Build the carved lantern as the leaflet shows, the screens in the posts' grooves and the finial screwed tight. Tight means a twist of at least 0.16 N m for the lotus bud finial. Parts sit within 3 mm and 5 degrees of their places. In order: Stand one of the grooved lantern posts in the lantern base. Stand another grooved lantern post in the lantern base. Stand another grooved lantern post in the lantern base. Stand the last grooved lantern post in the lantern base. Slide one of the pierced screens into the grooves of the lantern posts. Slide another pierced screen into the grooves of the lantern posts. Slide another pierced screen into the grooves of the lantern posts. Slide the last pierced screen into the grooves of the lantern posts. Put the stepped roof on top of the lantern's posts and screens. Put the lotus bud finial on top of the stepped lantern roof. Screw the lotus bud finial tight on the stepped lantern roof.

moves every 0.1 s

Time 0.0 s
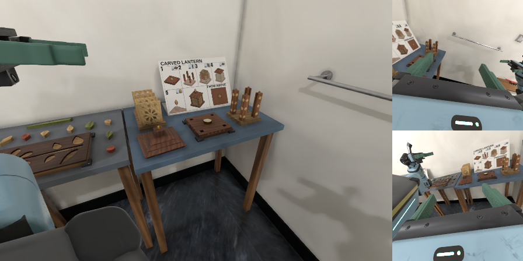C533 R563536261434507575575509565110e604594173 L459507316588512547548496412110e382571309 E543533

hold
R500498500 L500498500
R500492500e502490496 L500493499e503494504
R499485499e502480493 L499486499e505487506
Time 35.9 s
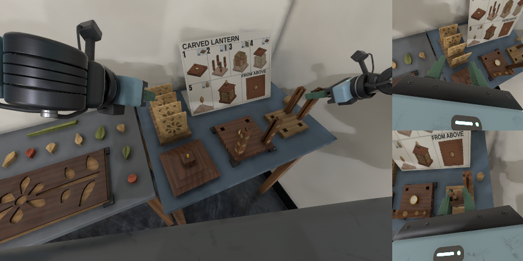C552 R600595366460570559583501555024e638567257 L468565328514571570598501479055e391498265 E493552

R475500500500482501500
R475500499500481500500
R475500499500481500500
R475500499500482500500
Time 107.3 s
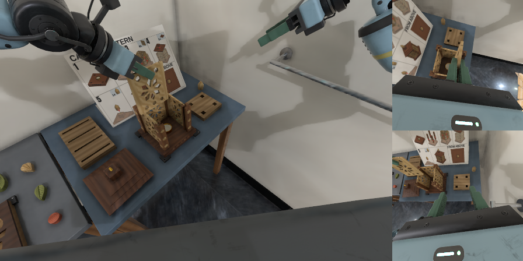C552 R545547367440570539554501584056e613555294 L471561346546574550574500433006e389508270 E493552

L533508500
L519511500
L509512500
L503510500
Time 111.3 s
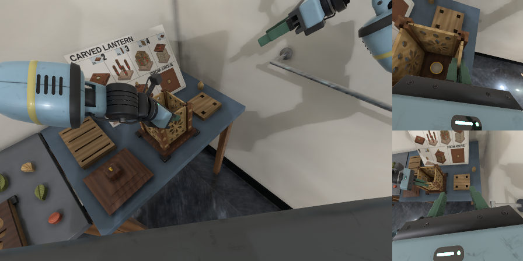C552 R545547367440570539554500584056e613556294 L482603345546574549574499432006e398528284 E493552

L501503501501501499500
hold
hold
hold
L500500500500500500500
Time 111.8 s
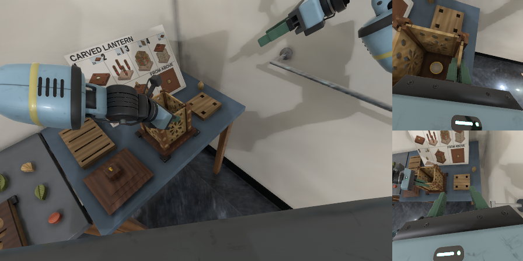C552 R545547367440570539554501584056e613556294 L482604345547574549573499432006e398528284 E493552

hold
hold
hold
L500500501500500500518
hold
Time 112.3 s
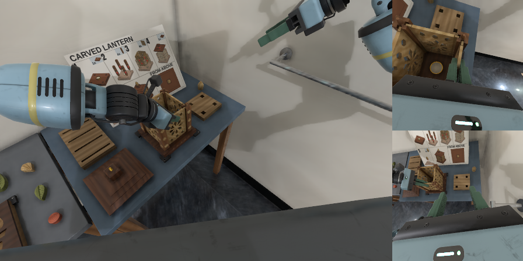C552 R545547367440570539554501584056e613556294 L482604345547574549573499432006e398528284 E493552

hold
hold
hold
hold
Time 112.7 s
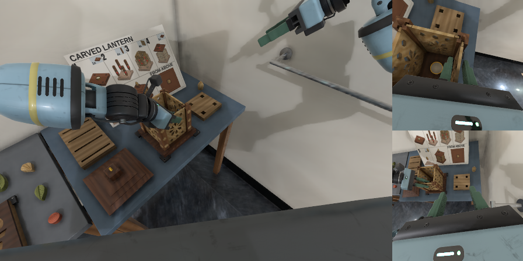C552 R545547367440570539554501584056e613556294 L482604345547574549573499432024e398528284 E493552

hold
hold
L500499499
L500496499
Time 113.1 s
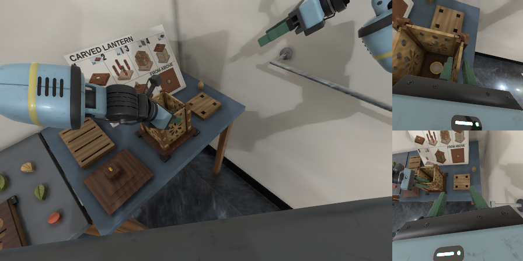C552 R545547367440570539554501584056e613556294 L482603345547574549573499432024e398528284 E493552

L500491499501500499500
L498485498
L495480496500500500500
L493476493e495478491
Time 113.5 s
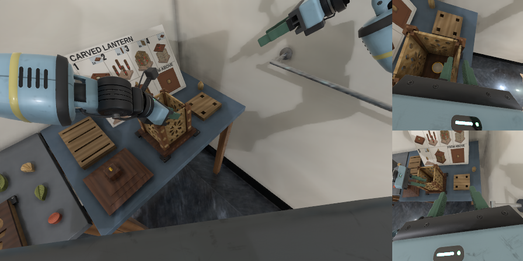C552 R545547367440570539554501584056e613556294 L481596344547573549573499432024e396525282 E493552

L489478490500500500540
L484484486
L477493481500499500500
L471500476
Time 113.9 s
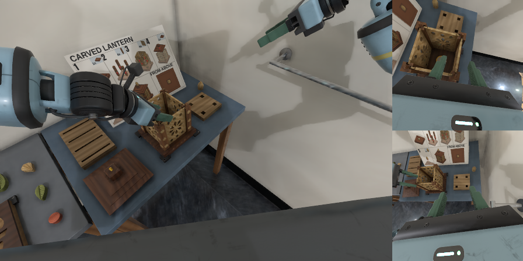C552 R545548367440570538554501584056e613556294 L473591337547573550574499433059e389520276 E493552

L466505472500499500500e468504472
L464509470
L463511468500499500500e464518463
L463512468e463524458
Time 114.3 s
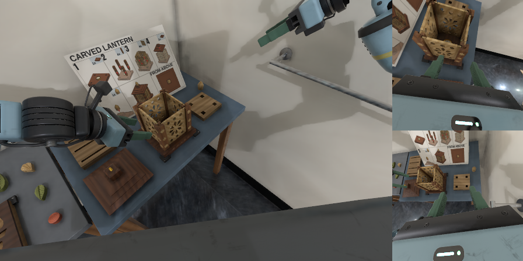C552 R545547367440570538554501584056e613555294 L457594323546572551575499434064e373524261 E493552

L463511468501499500500e466526453
L463511468e471527449
L463511469500499500500e475526445
L463511468500499500500e480524441
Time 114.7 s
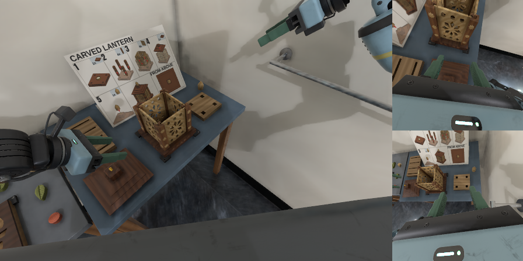C552 R545548367440570539554501584056e613556294 L441599310545572553576500435064e360536239 E493552

L464512469500499500500e485520440
L467513472500499500500e491517443
L472514477
L480517483
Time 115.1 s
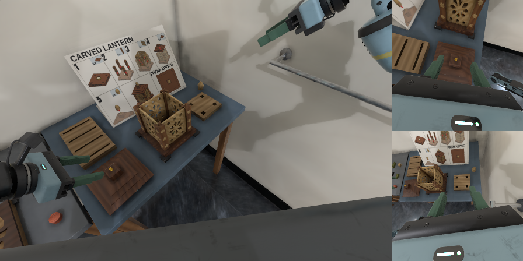C552 R545548367440570539554500584056e613556294 L428605298545572554577501436064e356543215 E493552

L488520491500499500500
L496520499
L501517503
L503512504
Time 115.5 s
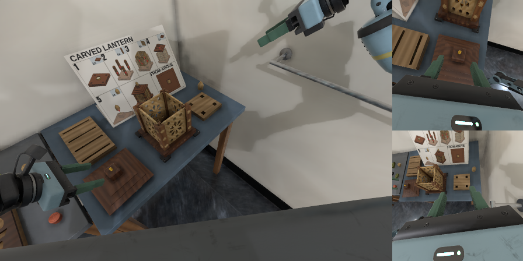C552 R545548367440570539554501584056e613556294 L427613297544572554577501436064e356545214 E493552

L502508502
hold
hold
hold
L501501502500500500491
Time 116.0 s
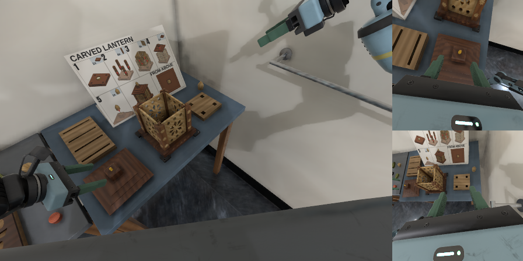C552 R545548367440570539554501584056e613556294 L427614298544572554577501436064e356545216 E493552

L503504504
L506508506
L508510508
L509511509
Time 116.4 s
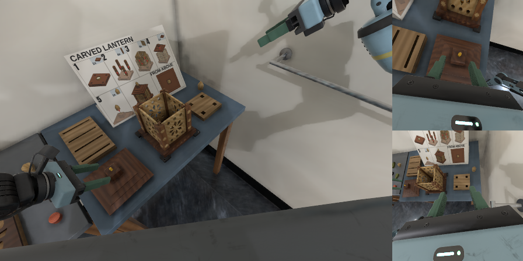C552 R545548367440570539554501584056e613556294 L429617300544572554577501436055e356545222 E493552

L509512509
L510511509
L509510509
L506508507
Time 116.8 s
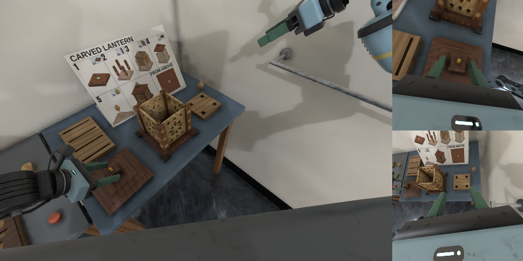C552 R545548367440570539554501584056e613556294 L433622304544572554577500436055e358548230 E493552

L504506504
hold
hold
hold
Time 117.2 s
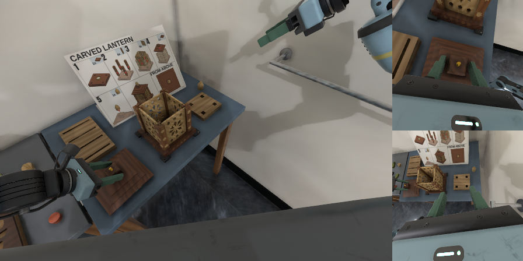C552 R545548367440570539554501584056e613556294 L434624305544572554577501436055e358549232 E493552

L500500500500500500460
L500500500500500500460
L500500500500500500460
L500500500500500500490
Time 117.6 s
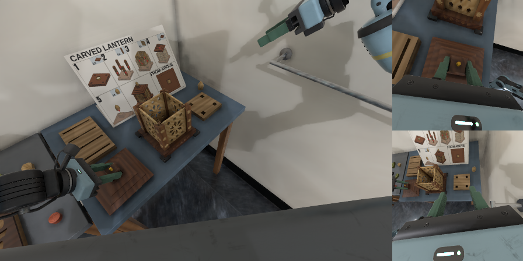C552 R545548367440570539554501584056e613556294 L434624305544572554577500436038e358549232 E493552

L500498500500500500490
L500495500500500500490
L500489500
L500482500
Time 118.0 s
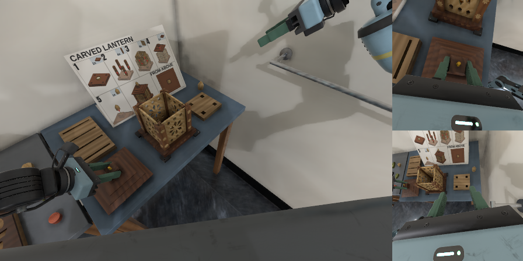C552 R545548367440570539554501584056e613556294 L434621305544572553577500436038e358548231 E493552

L501474501
L503466504
L505461507
L508457510501501500500e501484504
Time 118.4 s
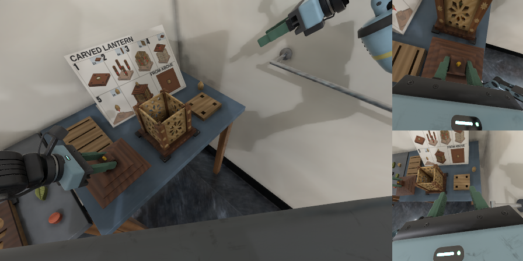C552 R545548367440570539554501584056e613556294 L436606307544572554577500436038e357543229 E493552

L510453513
L511450514501501500500
L511451514500501500500
L512453516
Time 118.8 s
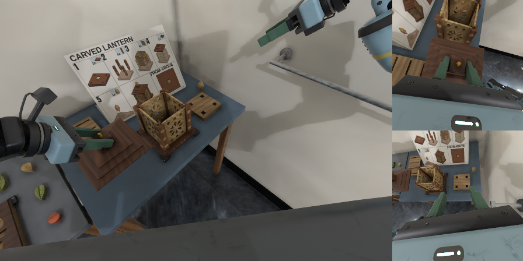C552 R545547367440570539554501584056e613556294 L440586313545572553576500435038e359536234 E493552

L516459521501501500500e508477523
L519468526
L523478532501501500500
L527488537
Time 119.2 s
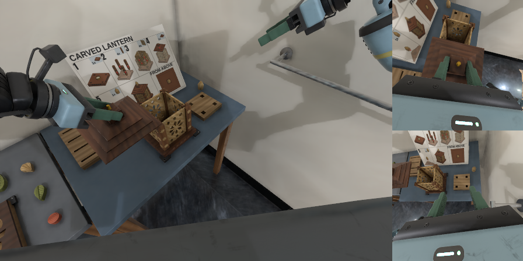C552 R545547366440570539555500584056e613555294 L449573325546572553575501434038e364527246 E493552

L530496540500501499500
L531499541
L530499541e532492540
L529500540501501500500
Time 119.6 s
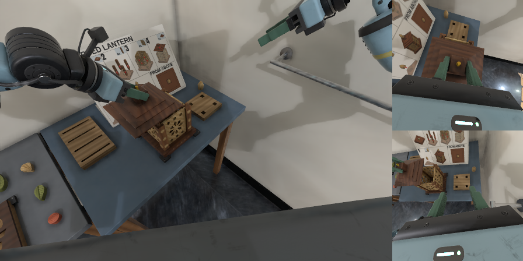C552 R545547367440570539555500584056e613556294 L462573343547572552574500433038e377523265 E493552

L526502536
L520507529
L513509519
L507510510
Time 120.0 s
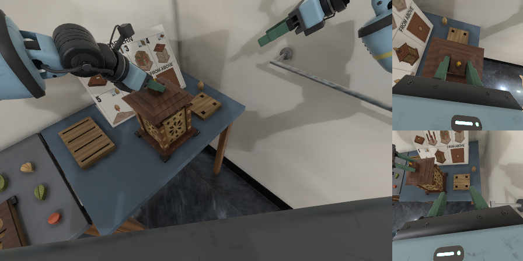C552 R545548367440570538555501584056e613556294 L470577355547572552574500433038e387525276 E493552

L502510504
L500507501
L499504500
hold
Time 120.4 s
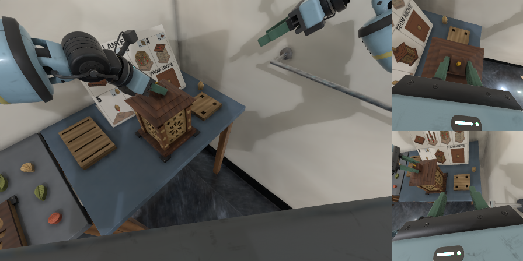C552 R545547367440570539554501584056e613556294 L470580355547572552574501433038e389527277 E493552

hold
hold
L499499499500500499500
L499500499
L500502499
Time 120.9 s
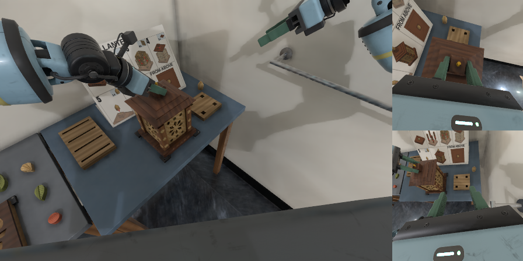C552 R545547367440570538554501584056e613556294 L470581355547571552574500433038e388527277 E493552

L500503499
L500504499
L500504499
L500504499
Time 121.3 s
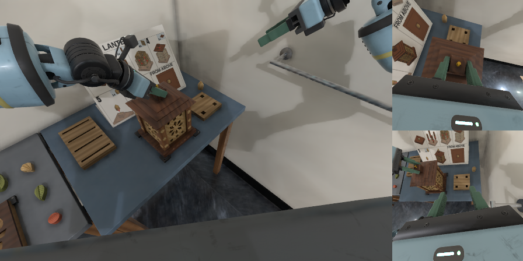C552 R545547367440570538554501584056e613556294 L470583355547571552574500433038e388528277 E493552

L500504499
L500503500
L500503500
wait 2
L500499500
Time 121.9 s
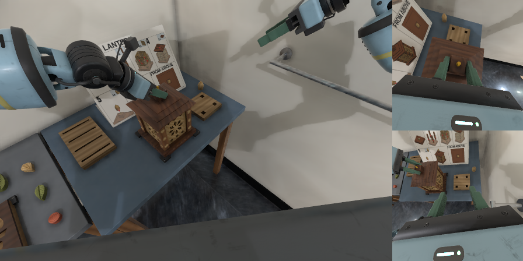C552 R545548367440570539554501584056e613556294 L470584355547571552574500433038e388529278 E493552

hold
hold
hold
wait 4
L500500500500500500517
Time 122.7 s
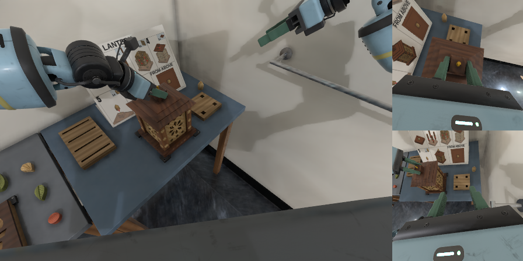C552 R545547367440570539554501584056e613556294 L470584355547571552574500433038e388529278 E493552

hold
hold
hold
hold
L499499499
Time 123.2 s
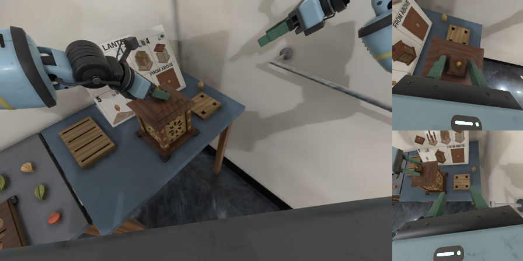C552 R545547367440570539554501584056e613556294 L470584355547571552574500433055e388529278 E493552

L498495498
L497487496
L496480495
L497476493
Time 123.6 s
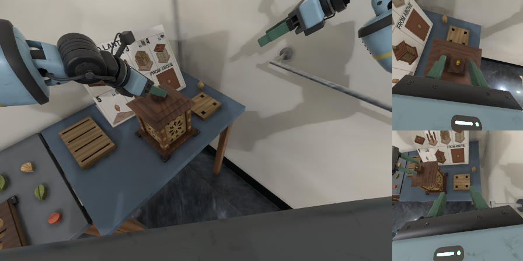C552 R545547367440570538554501584056e613556294 L469579354547571552574500433055e387527276 E493552

L501475490500499500500
L510480485500497499500
L519485480500495499500
L529492475500493500500e512484505
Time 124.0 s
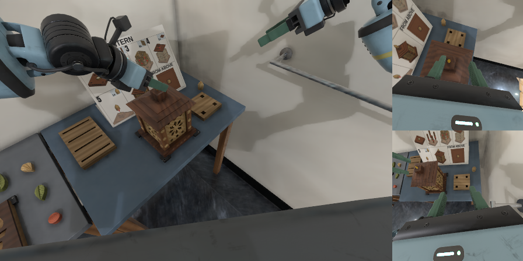C552 R545547367440570538554501584056e613556294 L473570347546571554577499436055e386522274 E493552

L536497471501491500500e519483510
L539499469501490499500
L539500469500491499500
L535499473500492499500
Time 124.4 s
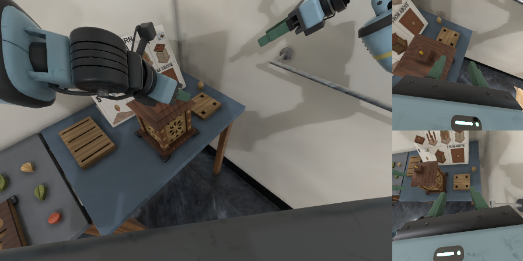C552 R545547367440570538554501584056e613556294 L489569335539570560584499446055e396516280 E493552

L529500477500493499500
L520500483500495500500
L513500489500497500500
L506500496
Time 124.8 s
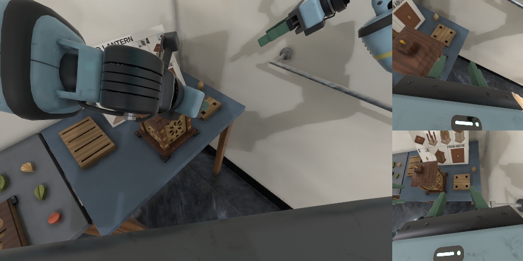C552 R545547367440570539554501584056e613556294 L499569327534570563588499453055e406515285 E493552

hold
hold
L500500500
B500500501
B502500507
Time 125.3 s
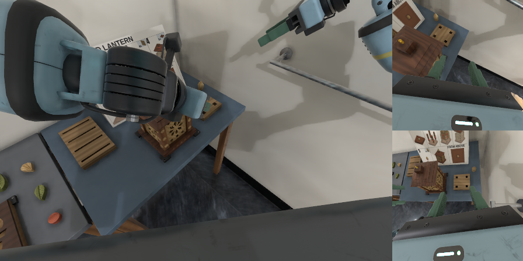C552 R545547367440570539554501584056e613556294 L500569327535570563588498453055e406515285 E493552

B505499518
B508499531
B511499544
B514499554
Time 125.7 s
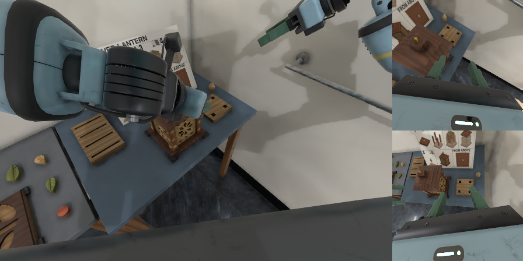C552 R545547367440570539554501584056e613556294 L499569327534570563588498453055e406515285 E493552

B516499562
B518499569
B519499574
B520499576
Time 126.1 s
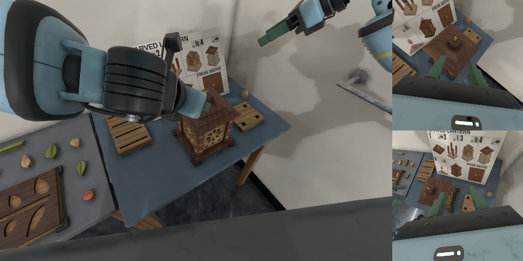C552 R545547367440570538554501584056e613556294 L499569327535570563588498453055e406515285 E493552

B520499577
B519499575
B518499571
B517499566
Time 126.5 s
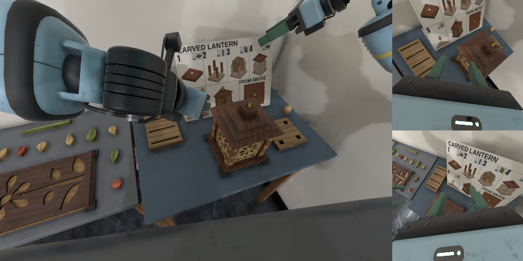C552 R545547367440570538554501584056e613555294 L500569327535570563588498453055e406515285 E493552

B515499558
B513499548
B510499538
B507499526
